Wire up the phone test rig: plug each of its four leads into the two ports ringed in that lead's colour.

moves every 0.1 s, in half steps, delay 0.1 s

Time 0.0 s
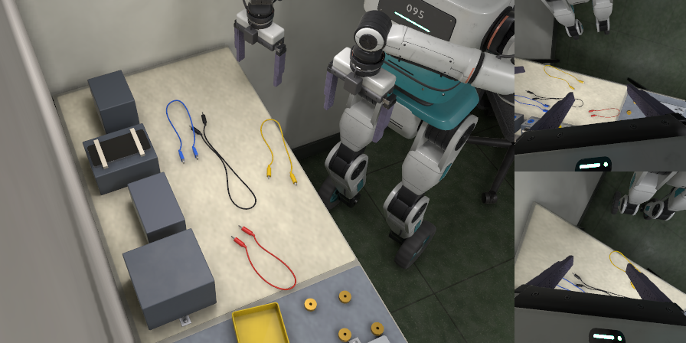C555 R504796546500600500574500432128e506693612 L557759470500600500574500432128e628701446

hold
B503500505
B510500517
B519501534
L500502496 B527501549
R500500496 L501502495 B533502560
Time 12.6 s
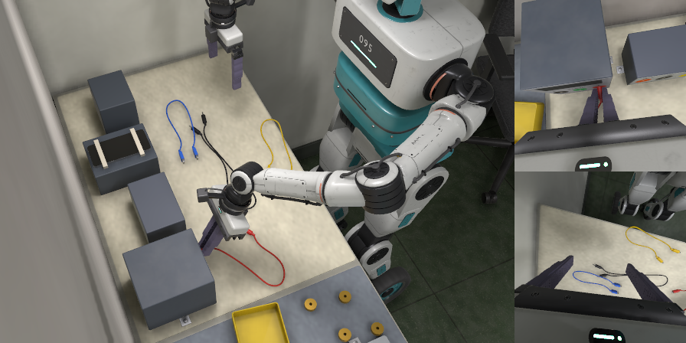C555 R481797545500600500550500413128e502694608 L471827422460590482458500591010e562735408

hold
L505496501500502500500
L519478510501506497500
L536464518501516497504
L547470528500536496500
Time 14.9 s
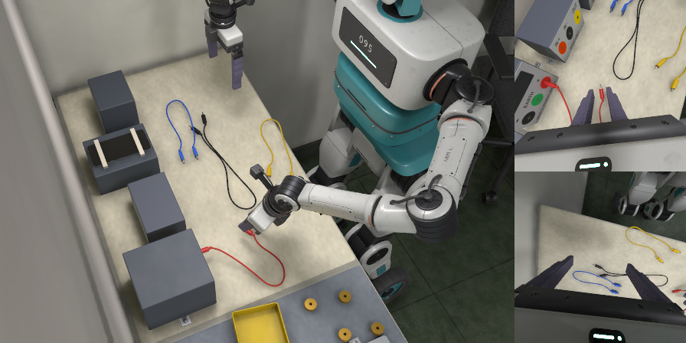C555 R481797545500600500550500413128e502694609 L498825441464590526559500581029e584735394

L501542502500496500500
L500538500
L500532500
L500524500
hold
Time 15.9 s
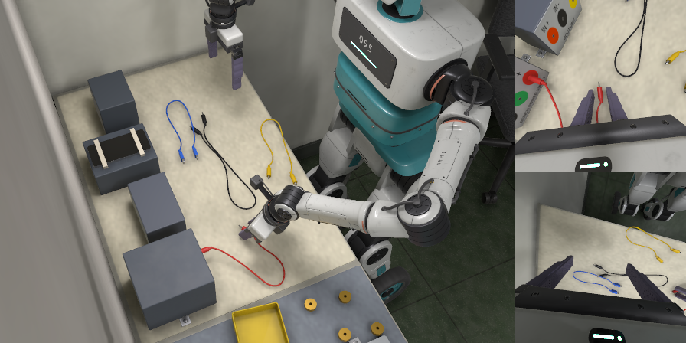C555 R481797545500600500550500413128e502694609 L498836442464590525557500582029e582741395

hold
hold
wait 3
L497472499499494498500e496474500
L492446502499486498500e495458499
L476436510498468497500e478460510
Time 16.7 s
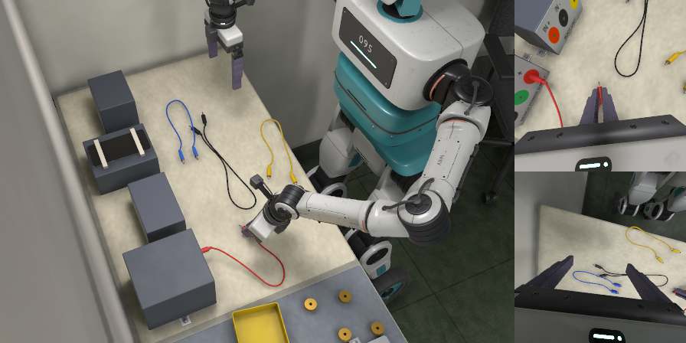C555 R481797545500600500550500413128e502695609 L498834442464590524555500583010e582739395

L457442513497448495500e457460525
Re501504502 L446460515497438495500e439470538
L441478518498436497500
L435490519498436501500
L437504518498436504500
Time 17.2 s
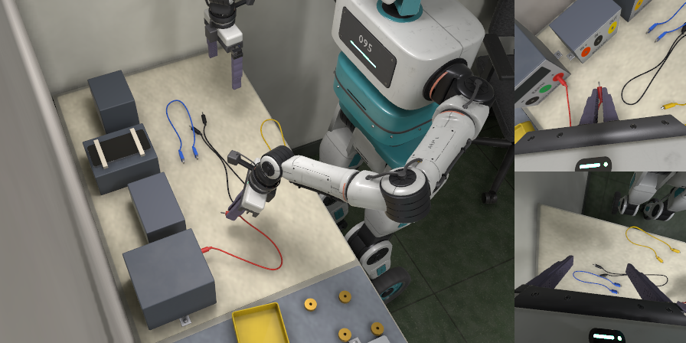C555 R481796545500600500550500413128e502694609 L486821445460592505513500599010e569730402

L435508519498438508500
L436514517500442512500
L446524503501460509500
L458526492500480504500
L470518488499492503500
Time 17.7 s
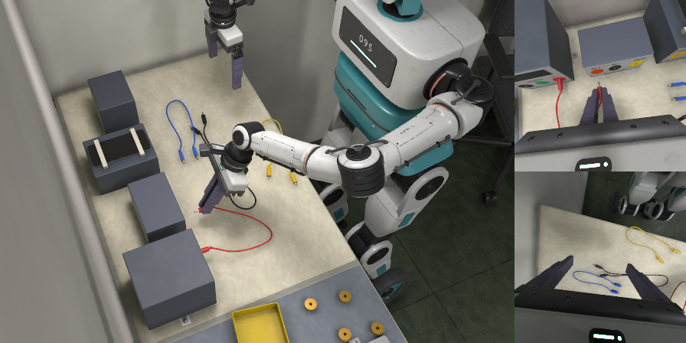C555 R481797546500600500550500413128e502694608 L469824449459589482461501592010e552736419

L478508490
hold
L497500499
hold
hold
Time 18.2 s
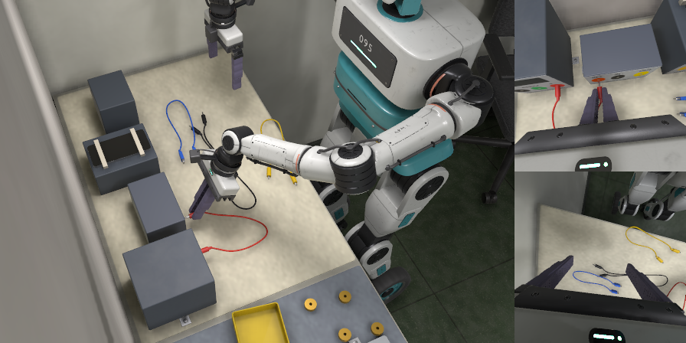C555 R481797545500600500550500413128e502694608 L464826447458589480458500591010e550739422

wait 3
L497500499
L495500496
L491500496e499498503
L488500495e497494506
L484498493
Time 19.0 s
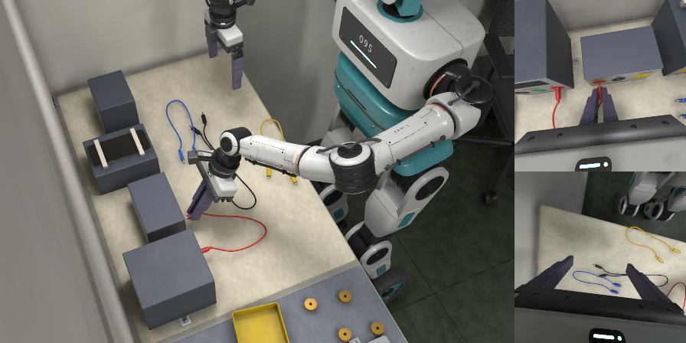C555 R481797545500600500550500413128e502694609 L463827447458589481458500591010e550739422

L480498489
L479496487
L479494484
L482494485
hold
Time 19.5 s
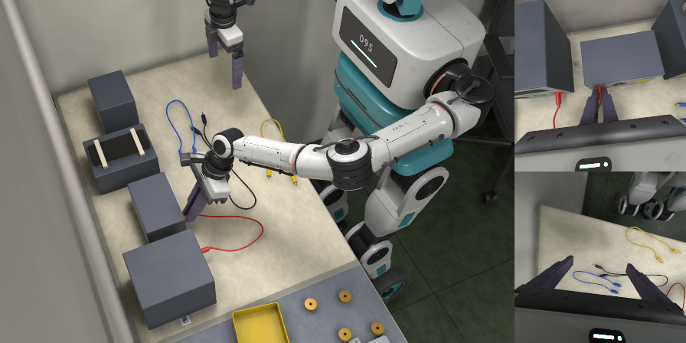C555 R481796546500600500550500413128e502694609 L460826445460590482458500591010e549739425

hold
hold
L494498494499500503500
L502498499
L505500501500500500500
hold
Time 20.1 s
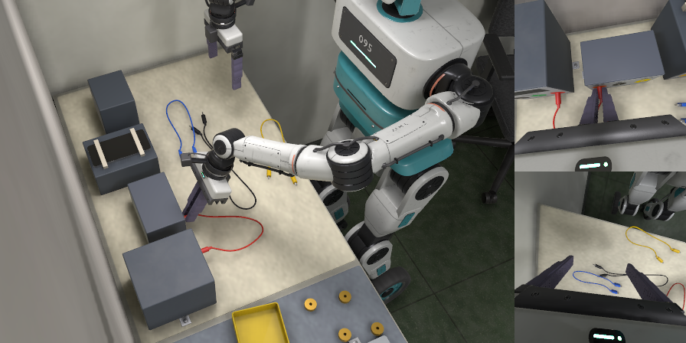C555 R480797545500600500550500413128e502694608 L460826445460590482459500591010e549739424

hold
L500500500500500500500
hold
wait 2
L502500499500500500515
hold
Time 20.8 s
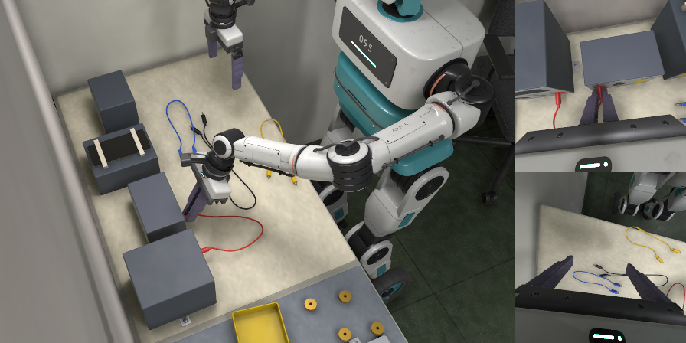C555 R481797545500600500550500413128e502694608 L460826445460590482459499591010e549739424

hold
hold
hold
L501498502
hold
L512486505
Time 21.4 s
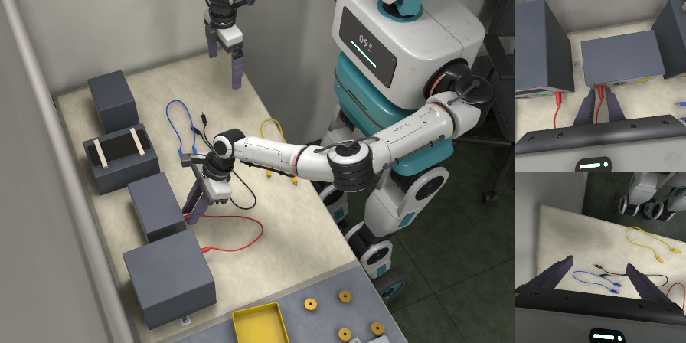C555 R481797545500600500550500413128e502694608 L460826445460590482459500591025e549739424

L527468507
L546458496
L564458479499498498500
L574466460
L573476446
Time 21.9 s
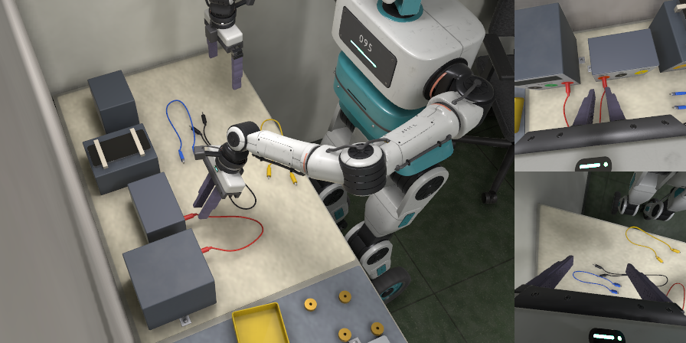C555 R481797545500600500550500413128e502694609 L470818444460590482458500591025e555732416

L573482442
L570484445e568476446
L554488457e556482461
L537492472e537490476
L519498484e517492490
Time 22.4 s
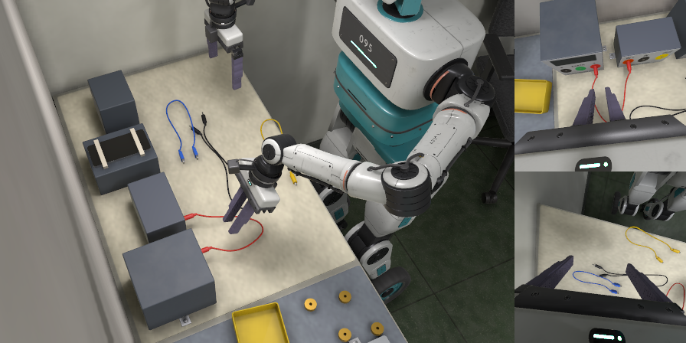C555 R481797545500600500550500413128e502694609 L489813430460590482458500591025e572726401

L506500494e507496496
L500500500500500500500
L500500500
hold
B500500506
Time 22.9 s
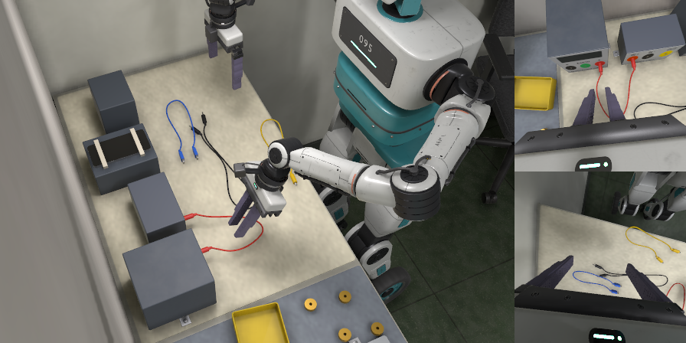C555 R481797545500600500550500413128e502694609 L491812428460590482458500591025e575725399

B500500519
B500500535
R501500497 L501500497 B500500549
L502500496 B500500559
R499500498 B500500566
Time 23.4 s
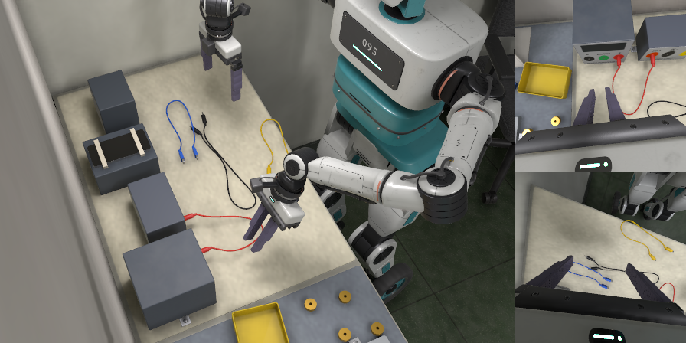C555 R479797531500600500560500420128e494694599 L503812416463590477447500585025e587725398

R499500498 B500500569
B500500568
B500500564
B500500556
B500500544
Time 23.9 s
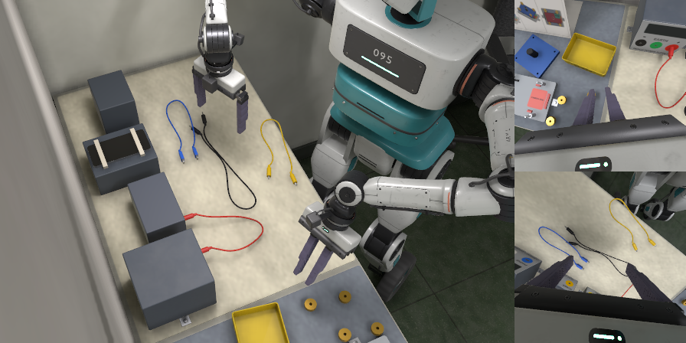C555 R481797501500600500578500438128e478694570 L533812396469590468428500569025e619725399

B500500530
R499500503 L498500501 B500500515
L497500502
R499500503
hold
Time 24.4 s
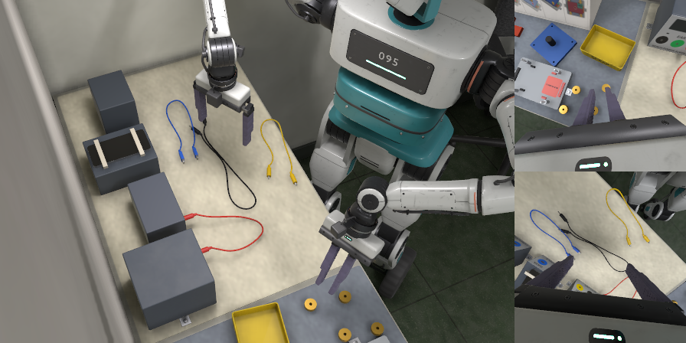C555 R482797493500600500583500444128e474694559 L543812392472590466423500564025e631725402

hold
hold
hold
R497498502500504500500
R491498505498508501500
R485496506498512501500
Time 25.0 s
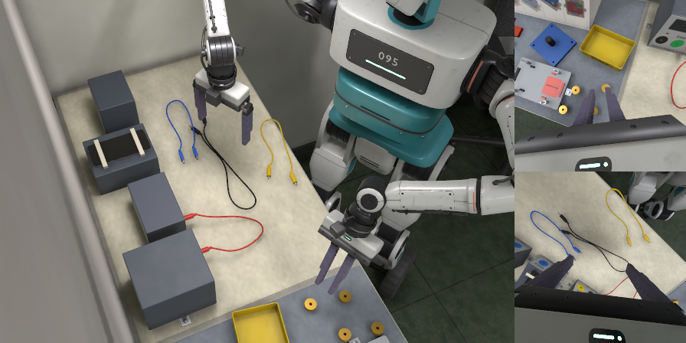C555 R482796493500600500582500442128e474694559 L543812392472590466423500563025e631725402

R480494509498516501500
R476494514498520501500
R473494518497524499500
R472494519496528500500
R471494522495532499500
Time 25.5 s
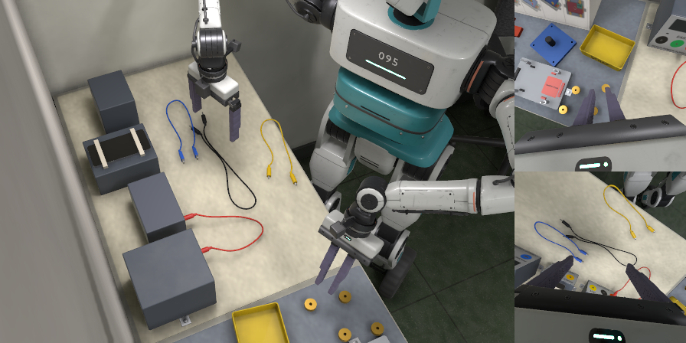C555 R476795497500600497569498428128e475696566 L543812392472590466423500563025e631725402

R472496523495536496500
R472500523495538496500
R475502524495540496500
R479506524495542491500e505532544
R484510521494542490500e502544543
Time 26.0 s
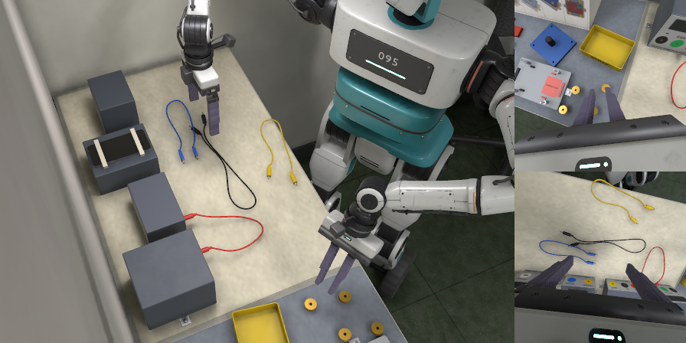C555 R468795504503600490535490407128e476704581 L543812392472590466423500564025e631725402

R491516517495540487500e500548537
R498518513496540486500e498554533
R503522505495540484500e497558527
R508526498496538481500e494558517
R516528491498536480500e491564508
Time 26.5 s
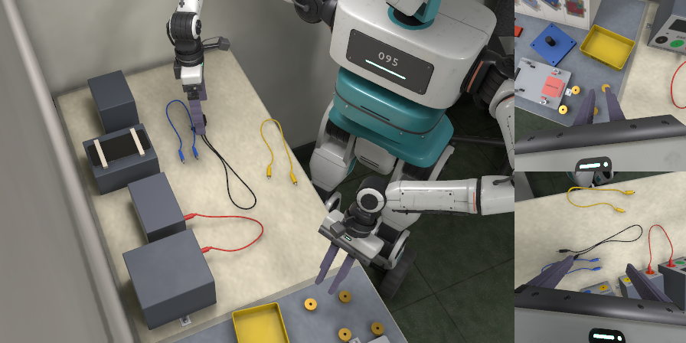C555 R467799506512598483500483401128e476716588 L543812392472590466423500564025e631725402

R522528482500534479500e489568504
R529526474501530478500e485562490
R534524467504526479500e481558479
R536524463505522481500e483560475
R537522460506520483500e480558465
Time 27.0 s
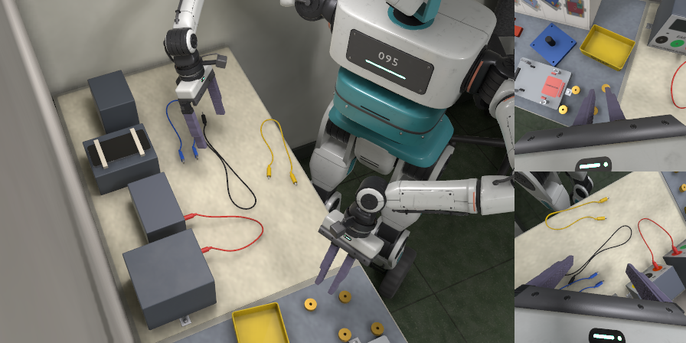C555 R475807500525594479468488406128e473733588 L543812392472590466423500563025e631725402

R539518459510516485500e478546457
R537512456512514489500e476530447
R537508456514512492500e476518442
R532506460514510496500e478510439
R527504466516510500500e480502438
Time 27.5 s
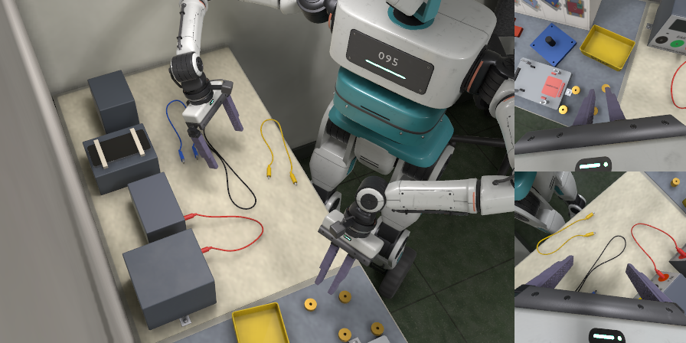C555 R485811488534593485455502411128e467744575 L543812392472590466423500563025e631725402

R520502467518510503500e482498437
R513500471518510508500e484488433
R507496475519508512500e486478436
R498494480516508516500e490470439
R489492485516510519500e493466448
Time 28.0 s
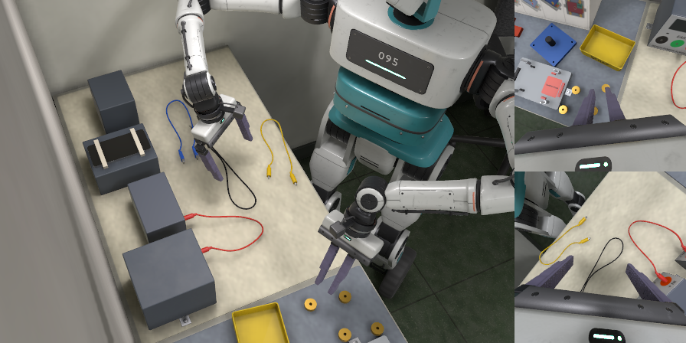C555 R489810480525597501445514418128e462740554 L543812392472590466423500563025e631725402

R484488488517512520500e494464450
R481484490515512521500e501458453
R474484492513510522500e502456460
R471482494511510523500e504458463
R470480496509512523500e505462469
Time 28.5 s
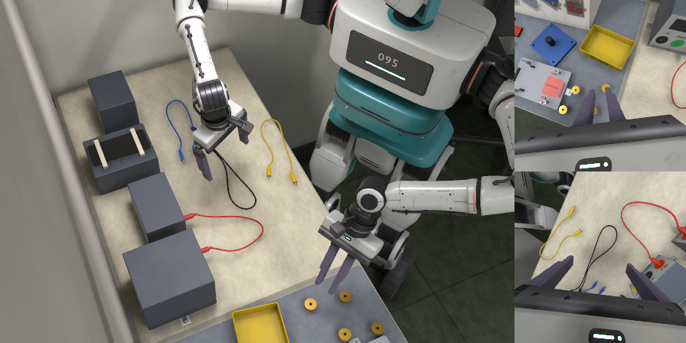C555 R483807478507599511435513425128e461731544 L543812392472590466423500563025e631726403

R471480498509512523500e506464474
R471480498508510521500e507468475
R472480500506508518500e508468482
R475482501505508516500e508468486
R481484499503506512500e506478490
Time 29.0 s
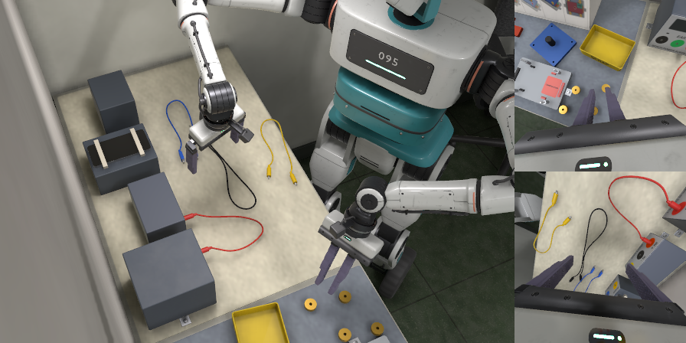C555 R475802477489598518426504433128e463721536 L543812392472590466423500563025e631725402

R486488499502504511500e505482493
R489494502501504506500
R496496500
hold
hold
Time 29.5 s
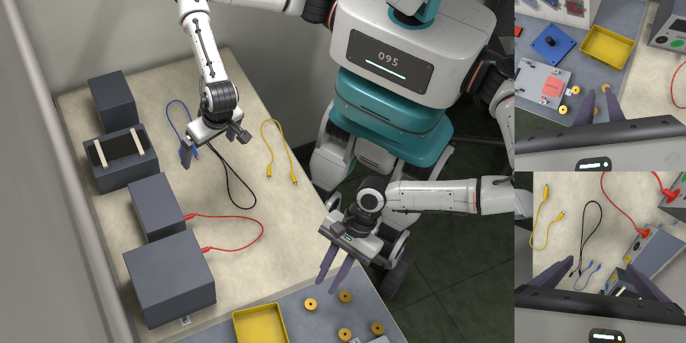C555 R472799477484597520423500436128e464717535 L543812392472590466423500563025e631725402

hold
B500500494
B500500481
R499500503 L498500501 B500500466
L497500502 B500500452
B500500441
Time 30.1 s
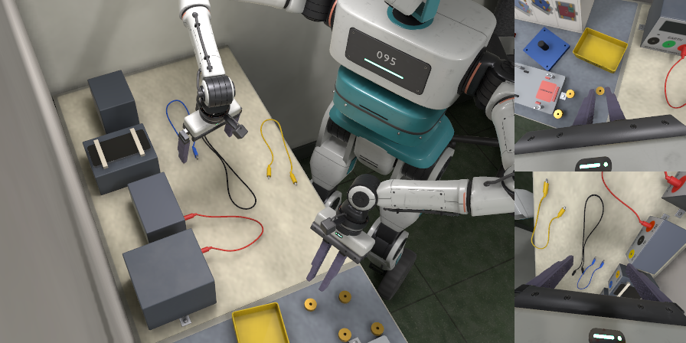C555 R470799484485597521420500440128e465717542 L536812395470590468426500568025e624725401

R498500501 L498500501 B500500434
B500500431
R501500502 B500500430
R501500502501500502500 B500500434
R500500500 B500500441
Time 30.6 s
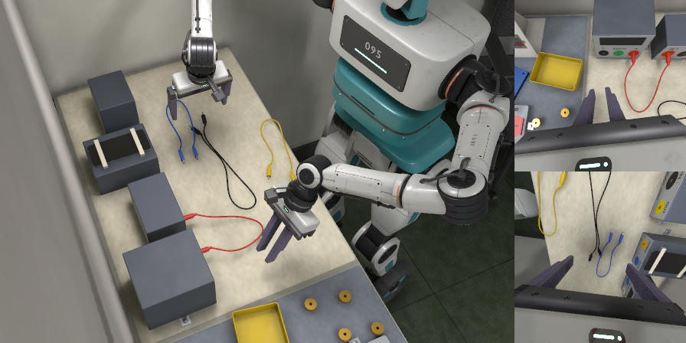C555 R464799517491597524408500462128e474717574 L506812414463590476445500584025e593725398

B500500452
R501500497 B500500465
L502500499 B500500480
R501500497
R501500497 L502500496
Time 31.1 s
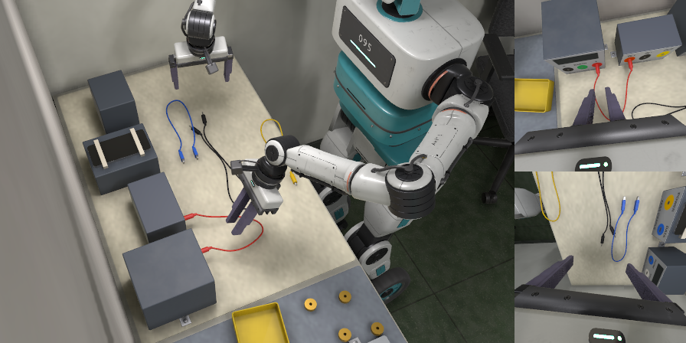C555 R465799538494597525403500478128e484717593 L489812431460590482460500592025e572725400

hold
hold
hold
R499520498500500500460
R500542496500500500460
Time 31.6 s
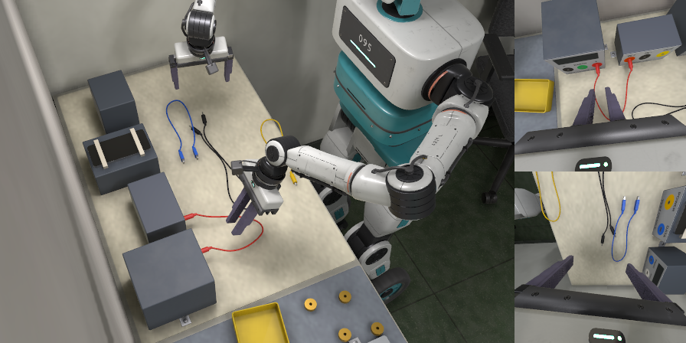C555 R465800538494597525403500477128e483718592 L489812430460590482460500591025e573725400

R499564494500500500460
R499576494500498500500
R500580493500498500460
R500574493498498501460e492526482
R500556496498500501460
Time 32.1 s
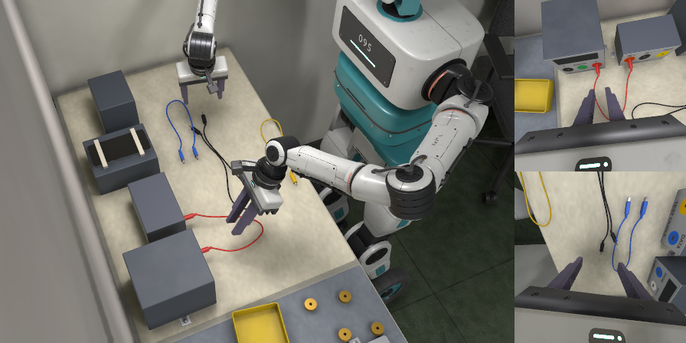C555 R465816536494596526403501477077e481725588 L489812430460590482460500591025e573725400

R500536496498500501474
R502518499
hold
R500500500
hold
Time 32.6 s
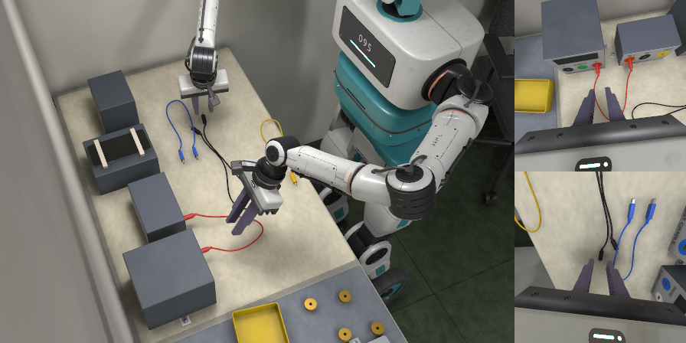C555 R465825535494597525403500476030e480728586 L489812430460590482460500591025e573725400

hold
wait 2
R498518501
R499536503
R499540503
R498536501
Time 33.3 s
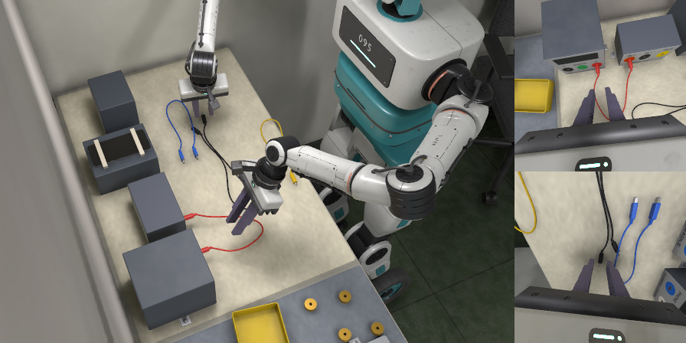C555 R465830536494597525403500477030e480730585 L489812430460590482460500591025e573725400

R500530500
R500524500
R500514500
hold
R500500500
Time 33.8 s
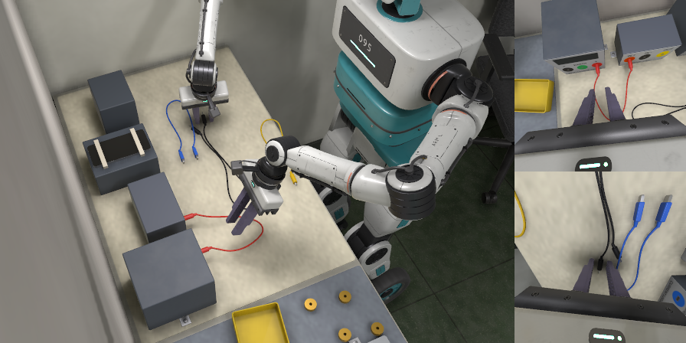C555 R465837536494597525403500476030e479734583 L489812430460590482460500591025e573725400

R500500500500500500470
hold
hold
hold
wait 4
R499474498500496500500
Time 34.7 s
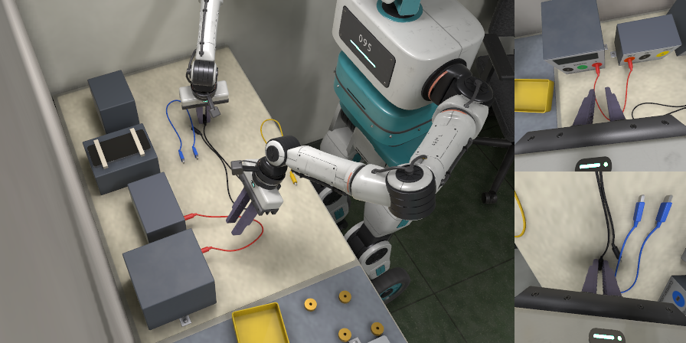C555 R465837536494597525403500476011e479734583 L489812430460590482460500591025e573725400

R500448493499490498500e503466510
R500426477498476497500
R499416459497462495500
R500416444495452496500
R503426433495444496500
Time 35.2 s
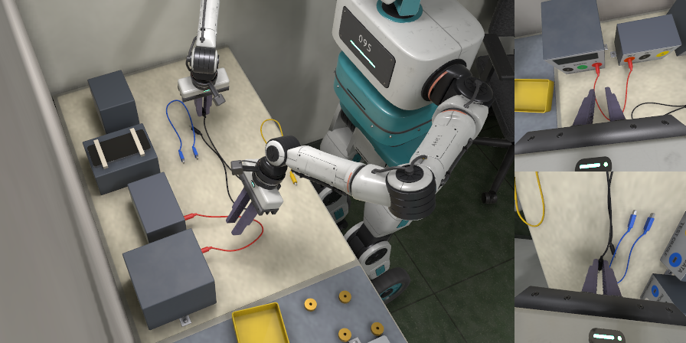C555 R464822531491597522409501460011e480727585 L489812430460590482460500591025e573725400

R502446420495442496500
R501466409495442496500e496484445
R500484401495440499500e496490438
R500496396494440501500e498500432
R502502395497442502500e500508428
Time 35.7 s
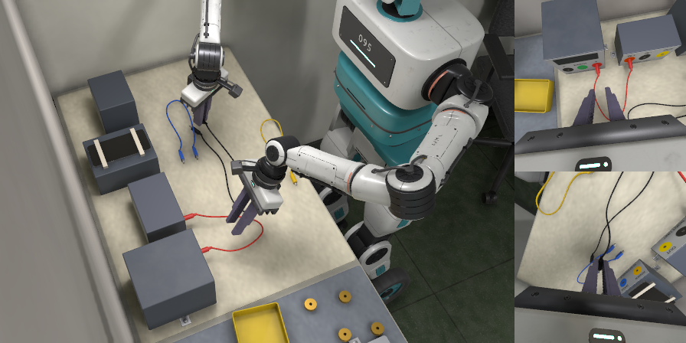C555 R465809508485598511443501418011e479721573 L489812430460590482460500591025e573725400

R502502395498442504500e504506428
R502506395497440506500
R502512400497440506500
R501530407500442507500
R501548414501442509500
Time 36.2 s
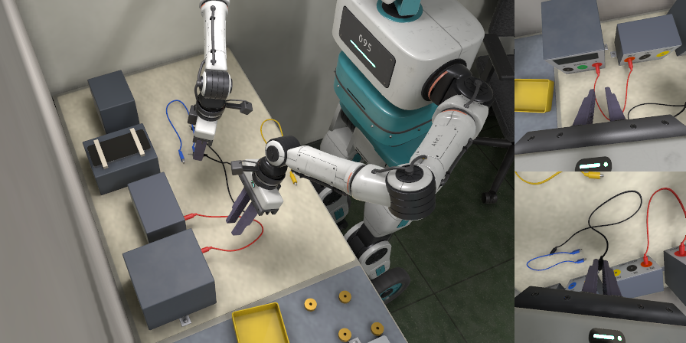C555 R466810480479598499496498400011e481724553 L489812430460590482460500591025e573725400

R497562423499444510500
R492566435499452510500e514540457
R482554457500470507500e512532465
R473534477499488503500
R472516488498496501500
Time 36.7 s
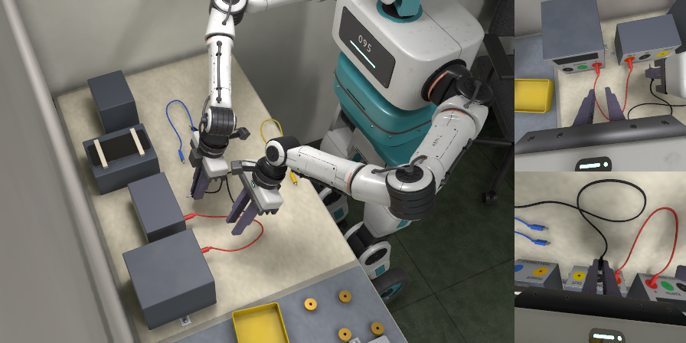C555 R464825460475596489540501408011e485735538 L489812430460590482460500591025e573725400

R480506493
R490502494
hold
hold
hold
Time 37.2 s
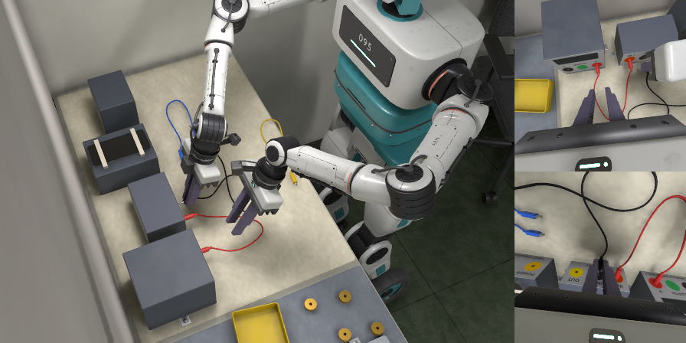C555 R460827458474596488542500409011e485738536 L489812430460590482460500591025e573725400

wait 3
R496498500
R492496498
R491498496
R490500494
R484500493
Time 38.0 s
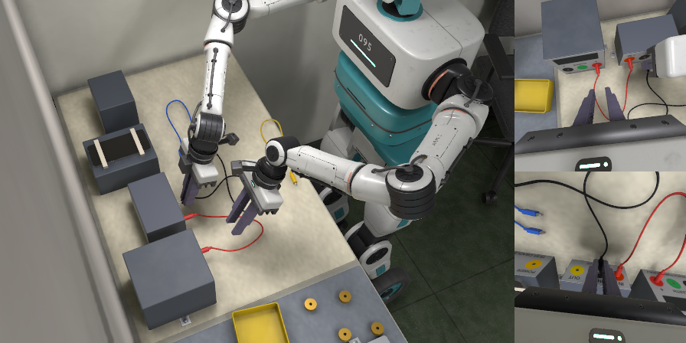C555 R458827458474596488542500409011e486738536 L489812430460590482460500591025e573725400

R477498492
R473496493
R472494495
R472494495
hold
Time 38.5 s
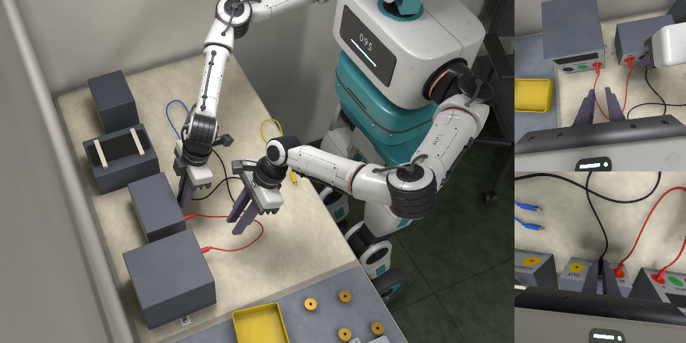C555 R456827457477597489542500409011e487740534 L490812430460590482460500591025e573725400

hold
hold
R491496501499502503500
R502498503501502502500
R504498502
hold
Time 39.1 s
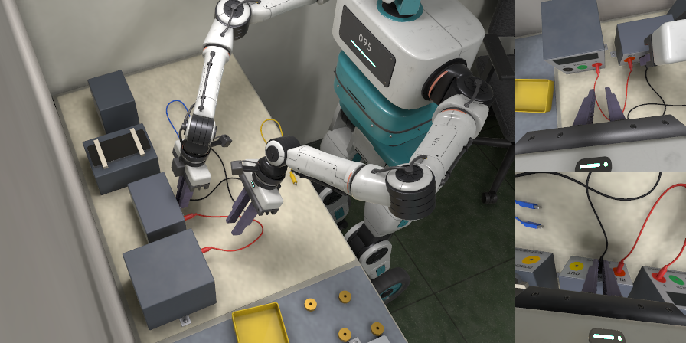C555 R455827456476597489542500409011e487740534 L489812430460590482460500591025e573725400

hold
R501498502500500500500
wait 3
R500500500
hold
hold
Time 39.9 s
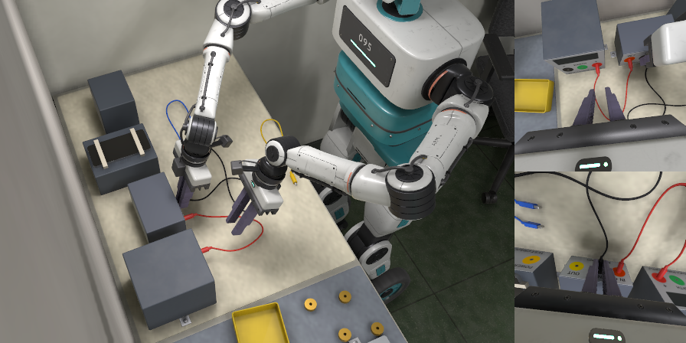C555 R455827456476596489542500409011e487740534 L489812430460590482460500591025e573725400

hold
R500500500500500500514
hold
hold
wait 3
R504494502
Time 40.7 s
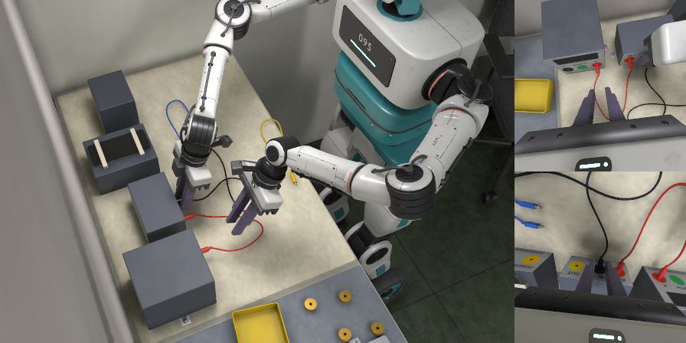C555 R455827456476596489542500409025e487740534 L489812430460590482460500591025e573725400

R516478512499506498500
R525462527500514496505
R529464557497528490500
R526474584495542487500
R519490597495552484500e474478587
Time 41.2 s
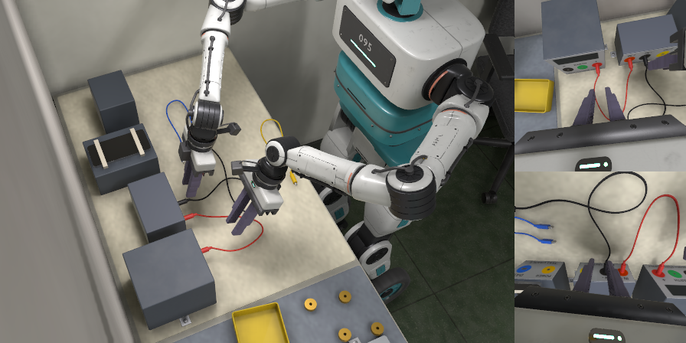C555 R460820465479597491527497404030e483735541 L489812430460590482460500591025e573725400

R517502601497556483500e481482583
R514506603497558483500
R515506605500558484500
R515508605500558484500
R514514603501558486500
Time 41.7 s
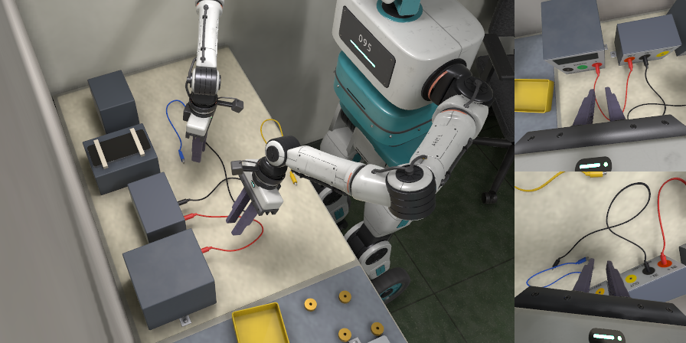C555 R465820493489599496474493404030e478731565 L489812430460590482460500592025e573725400

R514526596504556486500
R511534584504552486500e506510559
R508530562503540489500
R507522540501526495500
R504514519
